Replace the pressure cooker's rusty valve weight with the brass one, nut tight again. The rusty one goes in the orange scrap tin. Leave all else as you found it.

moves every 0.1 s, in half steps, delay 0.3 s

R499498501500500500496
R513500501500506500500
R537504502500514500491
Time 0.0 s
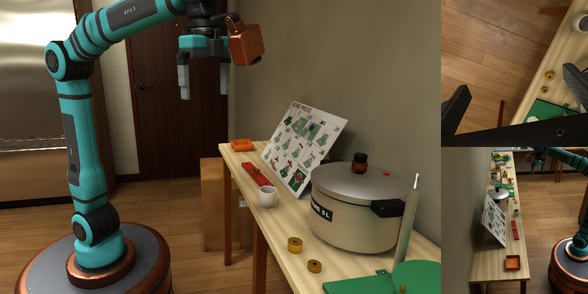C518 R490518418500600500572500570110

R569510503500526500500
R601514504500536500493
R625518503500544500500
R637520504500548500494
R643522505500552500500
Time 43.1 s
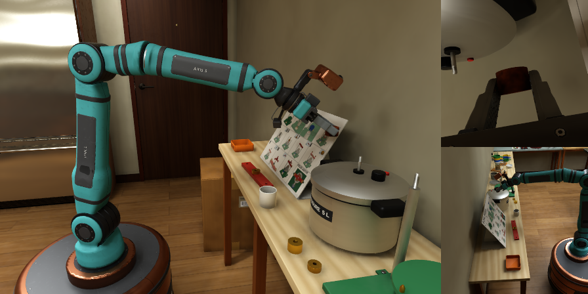C518 R579548451581556482521500598035

R448498655502484500500
R447496656500484500500
R448498656500484500500
R449496656500486500500
R447498656502486501500
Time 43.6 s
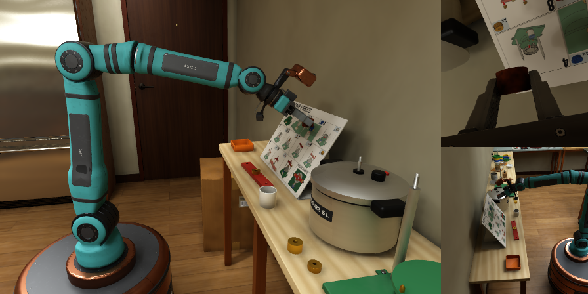C518 R570548480582556490512500599035

R449498656502484501500
R448496658502484501500
R448498658500484500500
R449502658500484500500
R448510656500484500500
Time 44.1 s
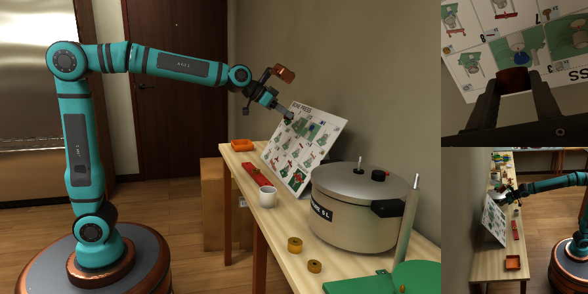C518 R560549509582556498503500600035

R448518654500484500500
R450528652500484500500
R449540650502484501500
R452554647502484501500
R451566641502484501500
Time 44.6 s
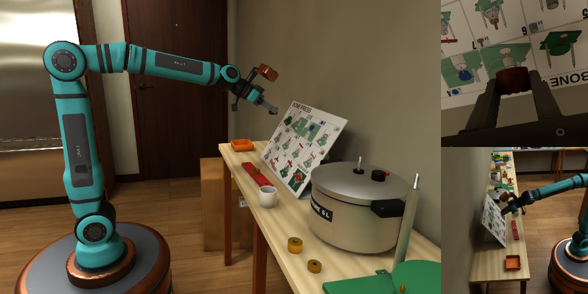C518 R551550538582557506493501600035

R455578636501484498500
R457586631501484498500
R458596623500484500500
R459602617500486500500
R460608614500486500500
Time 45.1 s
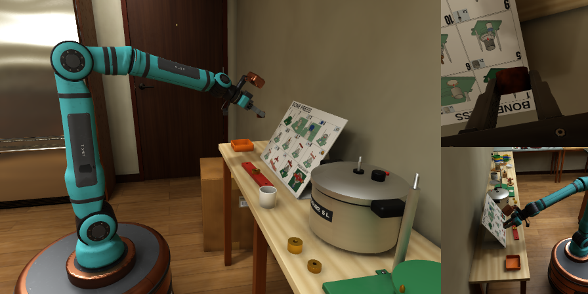C518 R543560565581557514483500599035

R462608611500486500500
R462608609502486501500
R463602603502486501500
R468586586502488501500
R474566565
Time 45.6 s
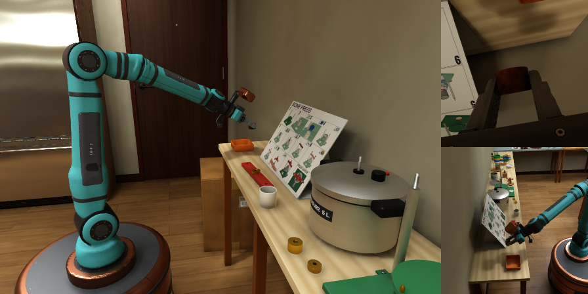C518 R536579587580556521474501597035

R484540541500494500500
hold
hold
hold
hold
